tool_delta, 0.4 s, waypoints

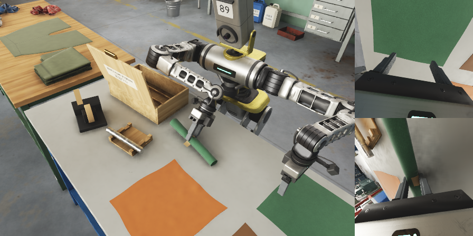R 56 750 742, -45 79 -41, 59 61 53, 27. L 369 716 500, 0 100 0, -75 0 -66, 90. Base. Camera 780, 0 66 76, 100 0 0

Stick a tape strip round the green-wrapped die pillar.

R501504500479500500473 L499499500500500500500 B500500500
